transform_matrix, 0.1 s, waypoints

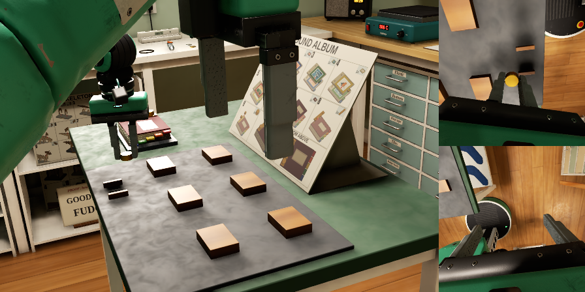R 411 -373 334, 0 0 -100, 0 -100 0, 110. L 428 243 86, 0 -1 -100, -95 33 -1, 24. Camera 234 -752 474, 35 86 -36, 92 -40 -6
right matrix: 1.000 0.000 0.005 0.411 0.000 -1.000 -0.001 -0.373 0.005 0.001 -1.000 0.334; gripper: 0.110
left matrix: -0.326 -0.945 0.002 0.428 -0.945 0.326 -0.012 0.243 0.011 -0.006 -1.000 0.086; gripper: 0.024

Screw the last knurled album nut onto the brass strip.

right matrix: 1.000 0.000 -0.002 0.411 0.000 -1.000 -0.002 -0.373 -0.002 0.002 -1.000 0.333
left matrix: 0.140 -0.990 0.008 0.454 -0.990 -0.140 -0.001 0.355 0.002 -0.008 -1.000 0.086; gripper: 0.000
